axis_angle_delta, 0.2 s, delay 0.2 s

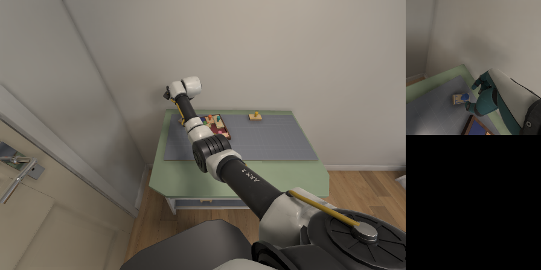R 726 -184 85, -1 0 -100, 100 7 -1, 20, tips 15 22 125, 15 72 125, 6 43 74, -10 40 66, -22 39 59. Base. Camera 100 -33 622, 60 -26 -76, -38 -93 2

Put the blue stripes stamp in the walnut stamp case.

position: 0.1 0.0 -0.6; rotation: 0.06 -0.94 -0.35 0.4; gripper: 1.9; thumb: 0.0 0.3 0.0; index: -0.1 -0.3 0.0; middle: 0.0 0.0 0.0; ring: 0.0 0.0 0.0; little: 0.0 0.0 -0.1
base: 0.0 0.0 0.0
